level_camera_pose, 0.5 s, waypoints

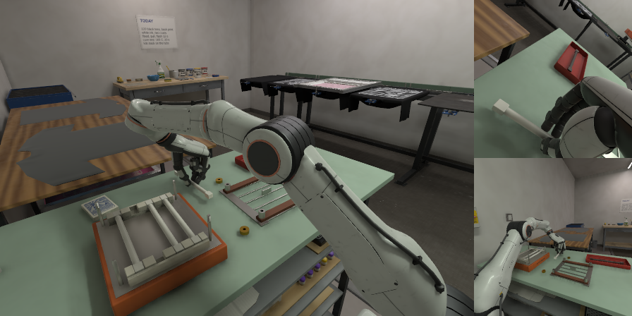R -168 427 746, 0 100 0, 75 0 66, 8, tips 21 50 177, 33 79 178, 8 79 177, -14 60 80, -31 59 73. Base. Camera 468, -1 42 91, 100 2 0
R458607437500600500575500566008t500500500i500500500m500500500r500500500l500500500 B500500500

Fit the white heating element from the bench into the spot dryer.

R457583430500600500554500584000t502516495i498492498m500493497l501500500
